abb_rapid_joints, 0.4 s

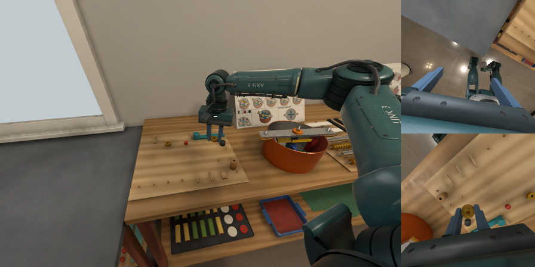R joints 107 48 -110 91 -79 82 -102, 504 -267 125, 0 0 -100, 60 80 0, 27. L joints 130 64 -89 125 -53 109 -113, 291 248 311, 0 0 -100, 0 -100 0, 110. Torso joints 335. Base. Head -24 36. Camera 109 -35 478, 74 -33 -59, -41 -91 0
T_ROB_R: MoveAbsJ [107.2,47.8,-110.4,91.1,-78.6,82.4,-102.4], vmax, fine, tool0;
T_ROB_R: g_MoveTo 27.5;
T_ROB_L: MoveAbsJ [130.3,64.2,-89.3,124.5,-53.0,109.1,-113.1], vmax, fine, tool0;
T_ROB_L: g_MoveTo 110.0;
Set_torso [334.6];
Set_base [0.0,0.0,0.0];
Set_head [-24.0,36.1];

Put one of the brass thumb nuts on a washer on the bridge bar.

T_ROB_R: MoveAbsJ [110.3,61.7,-108.5,89.7,-80.3,89.9,-133.0], vmax, fine, tool0;
T_ROB_R: g_MoveTo 16.9;
Set_base [0.0,-0.1,0.0];
Set_head [-24.1,36.1];
